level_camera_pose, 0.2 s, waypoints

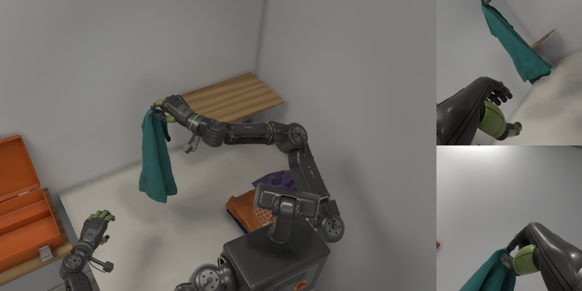R -168 842 1016, -73 50 47, -42 -87 26, 0, tips 19 41 123, 16 56 125, 6 45 63, -10 43 56, -22 42 51. L -328 1206 809, 13 76 63, -17 64 -75, 50, tips 15 -14 125, 21 -79 125, 4 -80 125, -13 -79 122, -27 -82 109. Base. Camera 1429, 3 70 72, 100 -5 0
R458711504427550547458413526000t500500500i500500500m500500500r500500500l500500500 L418801452513576563483564425050t500500500i500500500m500500500r500500500l500500500 B500500500

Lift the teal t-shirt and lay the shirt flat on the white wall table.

Rt499514494i503484493 Li500500501m500500501l500499500
